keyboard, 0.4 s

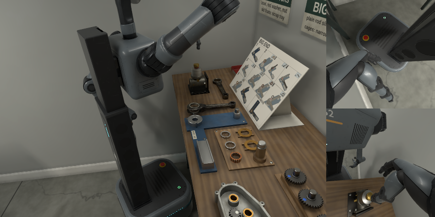R 101 375 1149, 0 100 -1, -81 1 59, 70, tips 16 4 123, 28 90 125, 6 90 125, -13 41 66. L -389 1032 1172, -64 66 -40, -74 -67 8, 96, tips 17 13 122, 29 -106 123, 6 -107 125, -18 -107 121. Base. Camera 1501, -6 54 84, 99 12 0

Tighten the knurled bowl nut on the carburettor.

R> a8 r27 s3 q9 j1 ring 0 1 1
